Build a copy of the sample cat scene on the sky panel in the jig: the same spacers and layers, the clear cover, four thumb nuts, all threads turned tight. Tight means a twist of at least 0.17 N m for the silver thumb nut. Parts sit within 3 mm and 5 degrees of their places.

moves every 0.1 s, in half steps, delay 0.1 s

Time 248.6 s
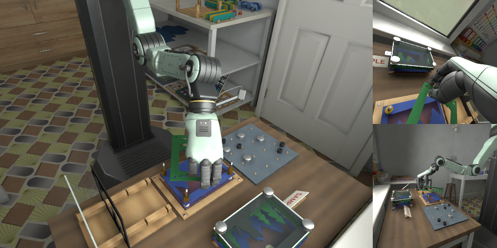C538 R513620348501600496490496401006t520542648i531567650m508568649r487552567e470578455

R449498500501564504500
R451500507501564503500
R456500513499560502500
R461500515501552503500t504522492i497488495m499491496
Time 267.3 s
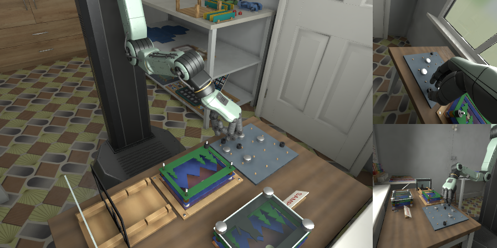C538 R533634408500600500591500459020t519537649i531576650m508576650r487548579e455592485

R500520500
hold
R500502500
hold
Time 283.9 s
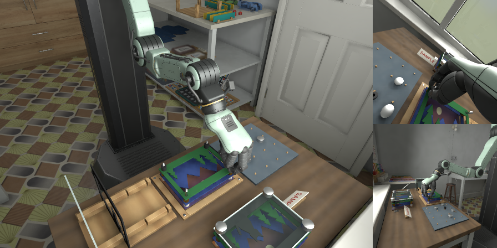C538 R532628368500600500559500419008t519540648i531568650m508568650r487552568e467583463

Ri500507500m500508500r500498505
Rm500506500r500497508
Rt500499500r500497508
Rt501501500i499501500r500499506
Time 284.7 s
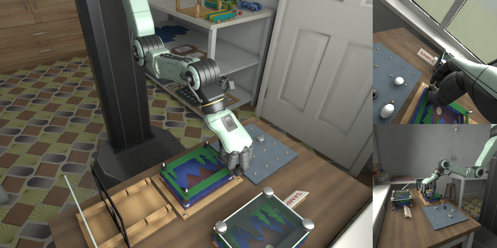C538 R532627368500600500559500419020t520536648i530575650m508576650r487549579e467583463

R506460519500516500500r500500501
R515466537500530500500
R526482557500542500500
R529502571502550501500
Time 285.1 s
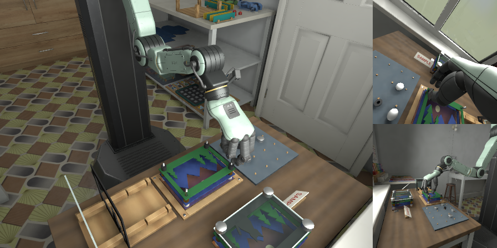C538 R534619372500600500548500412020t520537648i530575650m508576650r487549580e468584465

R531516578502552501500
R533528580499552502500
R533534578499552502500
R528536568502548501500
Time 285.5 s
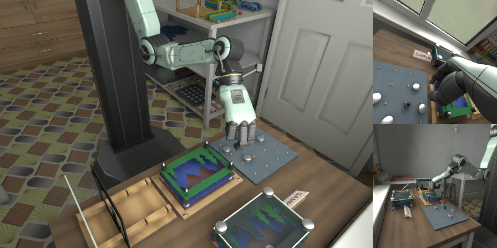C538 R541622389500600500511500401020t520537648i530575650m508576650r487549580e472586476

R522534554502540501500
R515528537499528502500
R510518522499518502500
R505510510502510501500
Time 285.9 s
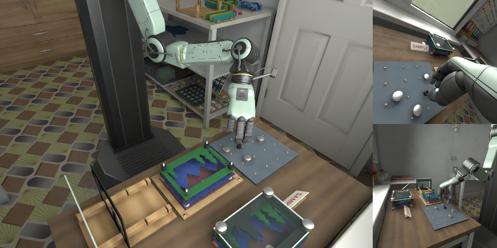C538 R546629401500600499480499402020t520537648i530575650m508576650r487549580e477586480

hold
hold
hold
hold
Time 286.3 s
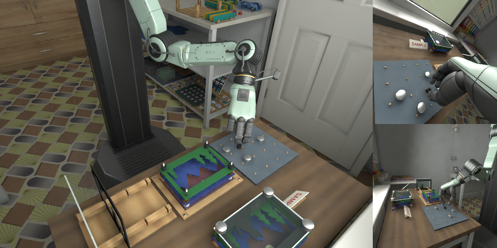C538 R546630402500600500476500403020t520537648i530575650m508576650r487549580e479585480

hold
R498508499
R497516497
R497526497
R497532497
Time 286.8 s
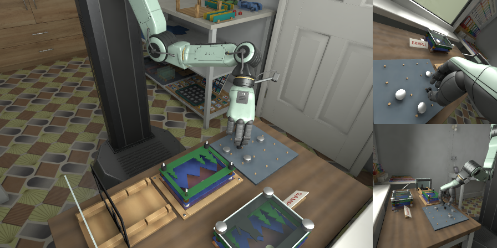C538 R546633401500600500476500403020t520537648i530575650m508576650r487549580e478585480

R499528497
R500520500
R500510500
hold
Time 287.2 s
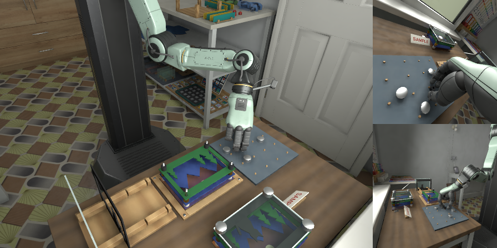C538 R546638401500600500476500403020t520537648i530575650m508576650r487549580e478585480

hold
Ri500499500m500499500
Rt500503500i500496500m500496500
hold
Ri500496500m500496500
Rt500503500i500496500m500496500
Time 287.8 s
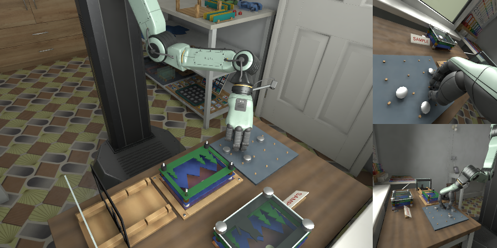C538 R546638401500600500476500403014t520539648i530572650m508573650r487549580e478585480

Ri500496500m500496500
Rt499503500i500495500m500495500
Rt499498500i500495500m501500500
Rt500499500i500499500m501500500
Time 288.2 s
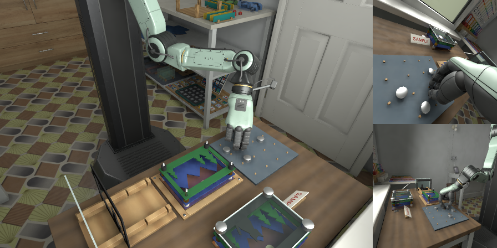C538 R546638401500600500476500403008t520541648i531568650m508568650r487549580e478585480

Rt501505499i500499499m500498499r500500499
Rt501511497i499498498m499495498r500500496
Rt501510498
Ri499496499r500500496
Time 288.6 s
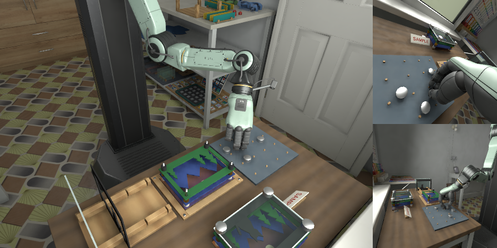C538 R546638401500600500476500403006t520542648i531567650m508568650r487549578e478585480

Rr500500497
Rr500500497
Ri499495498r500500497
Rr500501497
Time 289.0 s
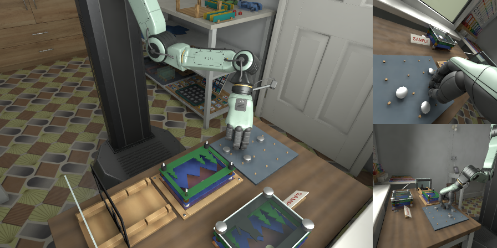C538 R546638401500600500476500403005t520542648i531567650m508567650r487549574e478585480

Rr500501497
R500498500t500507498i499497499r500501497
R500488500
R497476497500498500500r500501498
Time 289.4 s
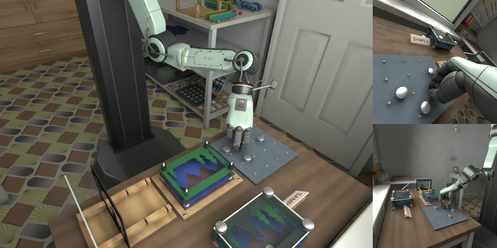C538 R546638401500600500476500403005t520542648i530566650m508567650r487550570e478585480

R485462480500488500500
R470456463500478500500
R457454446500470500500
R446458434500466500500t500509497i499495498m500495498r499501499
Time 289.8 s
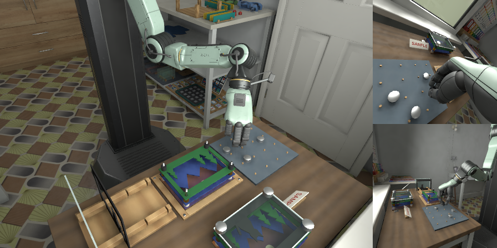C538 R542631397500600500485500401005t520542648i530567650m508567650r487551568e475586479

R441464428500466500500t500510497
R440468428500466500500t500511497i499494498
R438472425500466500500
R438476425498468499500
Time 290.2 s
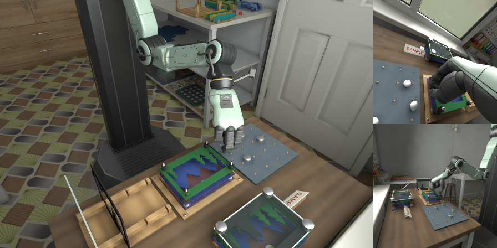C538 R530622382500600500511500401005t520543648i530566650m508567650r486552567e468587474

R438480425498468499500
R438484425500468500500
R437486422500470500500
R436492424500470500500
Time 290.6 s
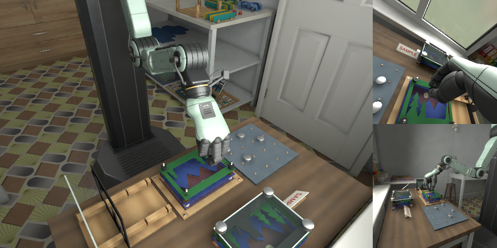C538 R516618365500600500536500407005t520543648i530566650m508567650r486552567e463584464

R441496430498472499500
R449500437498476499500
R464504457498484499500
R479504474498492499500
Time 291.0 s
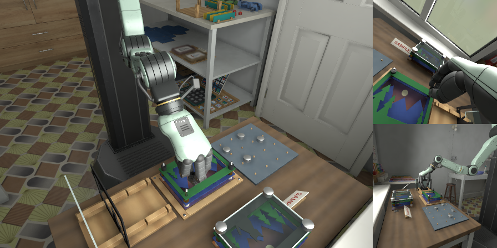C538 R503617349500600500555500417005t520543648i530566650m508567650r486552567e458579451

R491502489500496500500
hold
hold
hold
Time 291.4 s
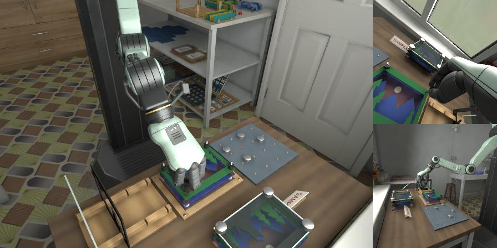C538 R500617345500600500559500419005t520543648i530566650m508567650r486552567e457577448

hold
R502510501
R502518501
R500522500
R500522500
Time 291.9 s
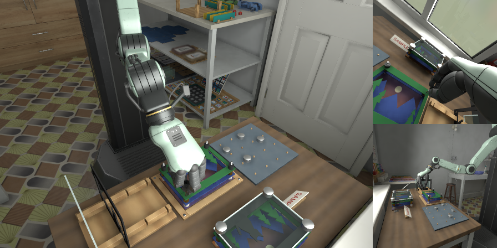C538 R501619345500600500559500419005t520543648i530566650m508567650r486552567e457577449

R500524500
R500528500
R500526500
R499520502
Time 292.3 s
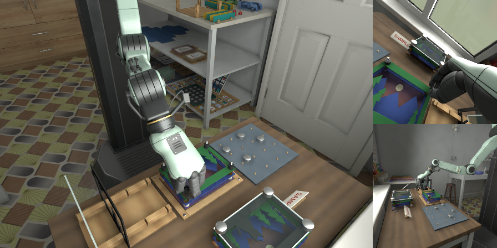C538 R501625345500600500559500419005t520543648i530566650m508567650r486552567e457578449

R499510502
hold
R500500500
hold
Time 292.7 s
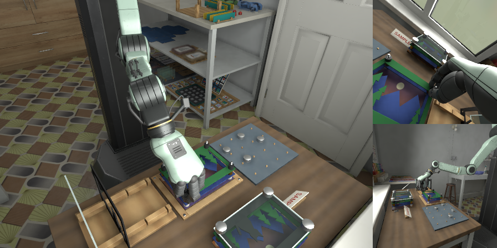C538 R501628345500600500559500419005t520543648i530566650m508567650r486552567e457578450

Rt500508497i499496498m500496498
Rt500503499i500499499m500499499
Rt500499500i500501500m500501500
hold
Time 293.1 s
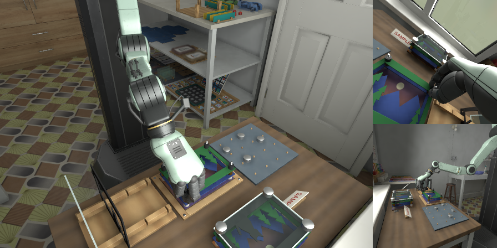C538 R501628345500600500559500419006t520543648i530567649m508568650r486552567e457578450

Rt500499500i500501500m500501500
Rt500499500i500501500m500501500
Rt500497500i500503500m500503500
Rt500495500i500508500m500507500r500499504
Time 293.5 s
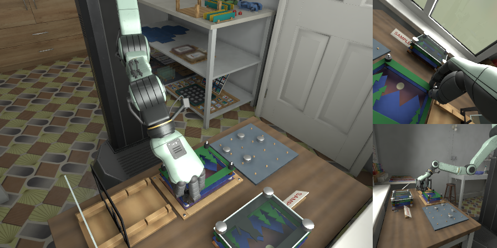C538 R501628345500600500559500419009t519541648i531568650m508570650r486552567e457578450

Ri500507500r501497507
Rt500498500i500504500r501497508
Rm500501500r500498507
Rr500500505
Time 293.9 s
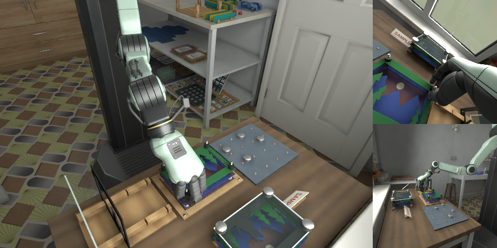C538 R501628345500600500559500419020t519536648i531576650m508576650r487549574e457578450

R500498500t500498500i500502500m500502500r500500504
R500486500t500497500i500503500m500503500
R500474500500502500500i500503500
R492466498500512500500
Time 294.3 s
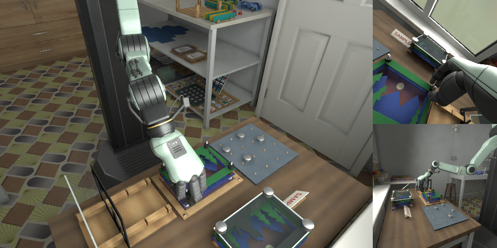C538 R501627345500600500559500419024t519535648i531577650m508578650r487548579e457578450

R482464496500526500500
R471466493500540500500
R461468489500548500500
R453468489500554500500
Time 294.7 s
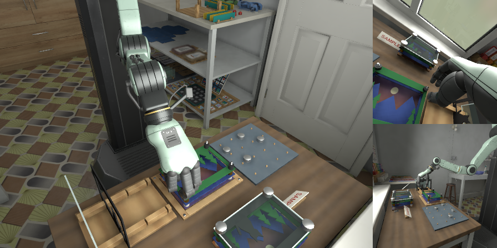C538 R497619344500600500542500409026t519533648i531579650m508579650r487548580e457579451

R448466485501556503500
R446466484501556503500
R446466484499556502500
R444470486499558502500
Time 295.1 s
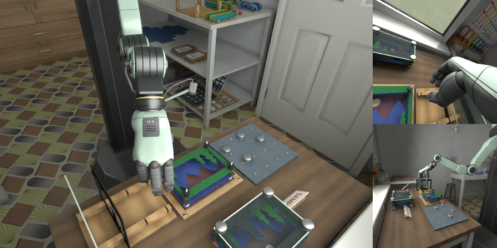C538 R485611341501600500502500400026t519533648i531579650m508579650r487548580e457579451

R442470483501558503500
R440472483501556503500
R440478483501556503500
R440482483501556503500
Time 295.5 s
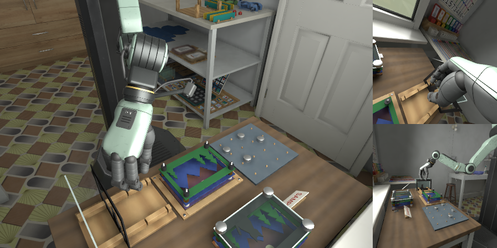C538 R473605338501600500459500409026t519533648i531579650m508579650r487548580e459575446

R442486483499552502500
R449494488499544502500
R459500491502536501500
R473502491502524501500
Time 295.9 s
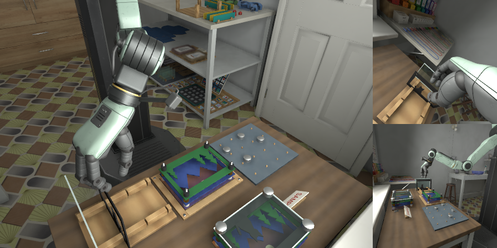C538 R460602334500600499427500432026t519533648i531579650m508579650r487548580e459570439

R485504495501514503500
R492502499
hold
R500500500
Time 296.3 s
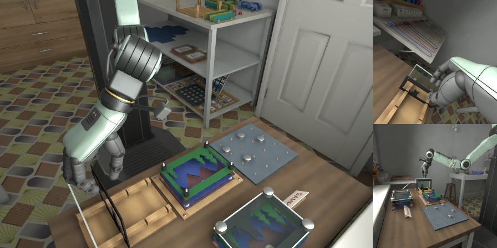C538 R456602333500600500419500442026t519533648i531579650m508579650r487548580e459567435

hold
hold
hold
R500510500
R501520498
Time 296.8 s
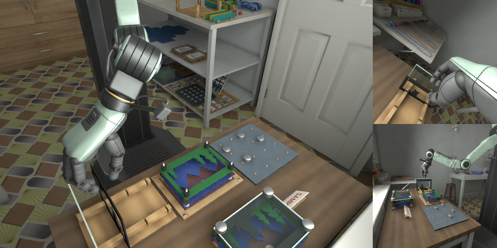C538 R456602333499600500419500441026t519533648i531579650m508579650r487548580e459567435

R501528498
R501532498
R500532500
R500522500
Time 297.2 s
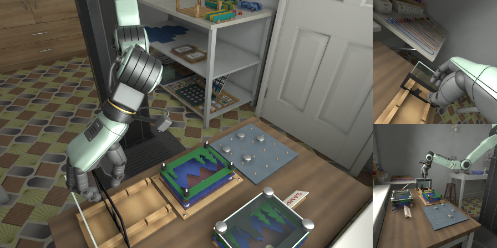C538 R456609333499600500419500441026t519533648i531579650m508579650r487548580e459567436

R500510500
R500502500
hold
Rt500504500i500497500m500496500
Rt500505500i500496500m500495500
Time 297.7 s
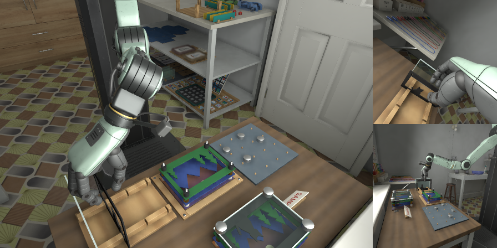C538 R456611333499600500419500441026t519533648i531579650m508579650r487548580e459568436

Rt500505500i500496500m500495500
Rt500504500i500496500m500495500
Rt500504500i500496500m500495500
Rt500504500i500496500m500495500
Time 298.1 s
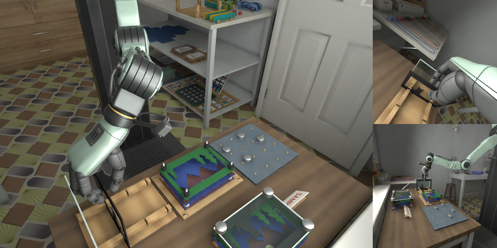C538 R456611333499600500419500441014t519539649i531574650m508572650r487548580e459568436

Rt500504500i500496500m500495500
Rt500504500i500496500m500495500
Rt500504500i500495500m500494500
Rt500504500i500495500m500495500
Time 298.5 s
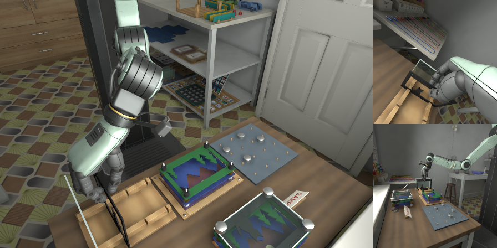C538 R456611333499600500419500441004t520544649i531569650m508566650r487548580e459568436

Rt500499500i500495500m500499500
Rt500501500i500499500m500498499
Rt501510497i499497499m499494497r500500498
Rt502520493i498494497m499490495r500500496
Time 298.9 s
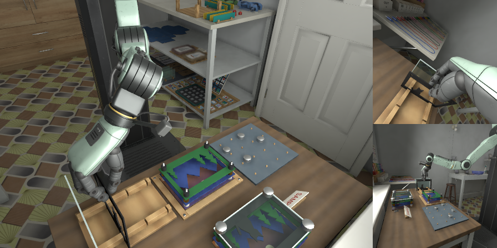C538 R456611333499600500419500441001t520544649i531564650m508564650r487548580e459568436

Rt503525490i498490496m499488494
Ri498491496r500500496
Ri498490496m498487494r500500497
Rr500500497
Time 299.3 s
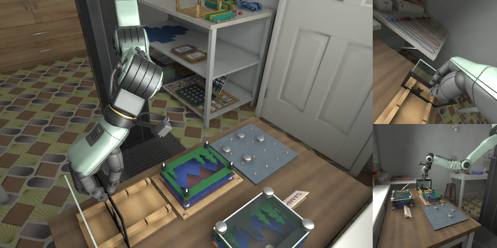C538 R456611333499600500419500441000t520547648i530564649m509564650r487548575e459568437

Rt502523491r500501497
R500500500
Rm500487493r500501497
hold
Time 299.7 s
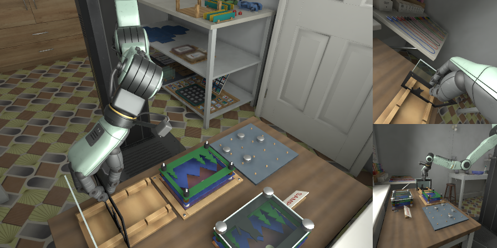C538 R456611332499600500419500441000t519547648i530563649m507563650r487549571e459568436

Rr500501497
hold
hold
Rr500501499
R500496500
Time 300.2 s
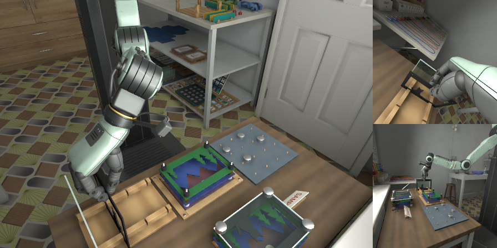C538 R456611333499600500419500441000t519547648i530563649m508563650r487550568e459568436

R500490500
R500482500
R500472500
R500472500
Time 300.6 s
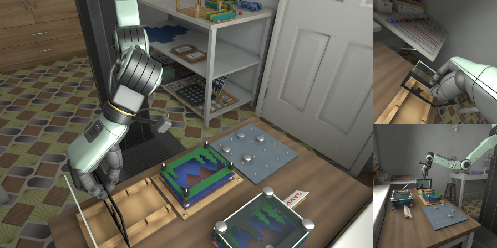C538 R456608332499600500419500441000t519547648i530563649m508563650r487551567e459568436

R500478500
R500488500
hold
hold
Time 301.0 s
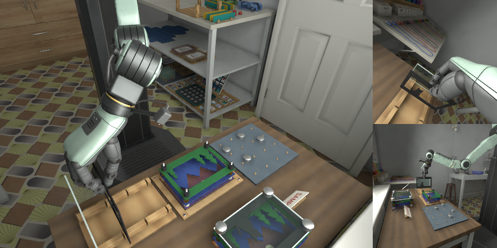C538 R456604332500600500419500441000t519547648i530564650m508563650r487551567e459567435

R501498503498496499500
R505496504493492502500
R506494506488486504500
R511492510485480506500
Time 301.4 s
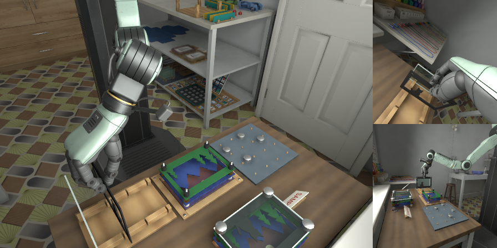C538 R456604333499600497422497438000t519547648i530564650m508563650r487551567e459568437

R516492516480474508500
R517490520473468510500
R519490525471466512500
R520492528469466511500
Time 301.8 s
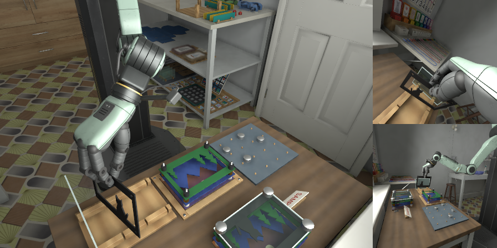C538 R460602336494598479438480424000t519547648i530564650m508563650r487551567e457578450

R524496529470466509500
R525500532468466506500
R528502530467468506500
R530506531467468504500
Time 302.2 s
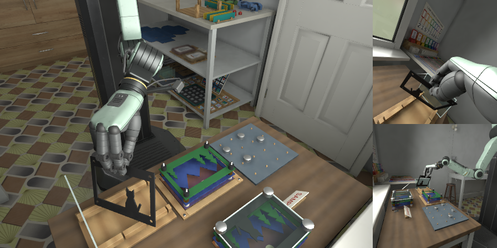C538 R465600341496590456460458418000t519547648i530564650m508563650r487551567e453588469

R532510531466466501500
R532514531465466499500
R532516530465468497500
R532518530468470496500
